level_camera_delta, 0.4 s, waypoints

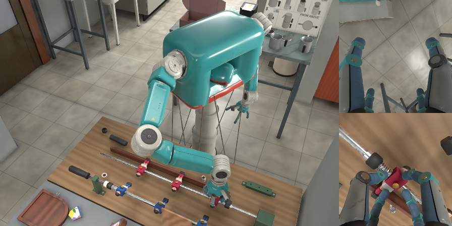R 174 1141 658, 1 100 0, -91 0 42, 39, tips 0 -26 123, 25 0 123, 0 26 123, -26 0 123. L 430 1444 1453, -20 94 26, -93 -27 24, 126, tips 0 73 123, 73 0 123, 0 -73 123, -73 0 123. Base. Camera 2032, -1 70 71, 100 1 0

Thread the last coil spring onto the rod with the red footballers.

R502495501500501500506t500497500i504500500m500502501r496500500 L500500500
